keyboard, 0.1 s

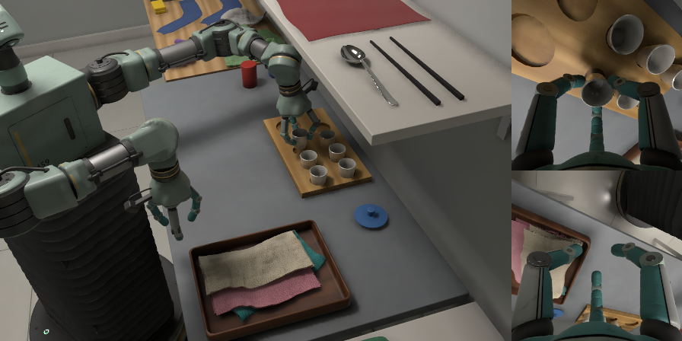R -222 785 750, 0 100 0, -17 0 99, 50, tips 0 -33 147, 29 16 146, -29 17 146. L 74 827 1115, 15 99 1, 95 -14 -26, 39, tips 0 27 147, 24 -14 147, -24 -13 146. Base. Camera 899, -4 65 76, 100 6 0

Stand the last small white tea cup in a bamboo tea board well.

L> a1 f2 s1 i1 x15
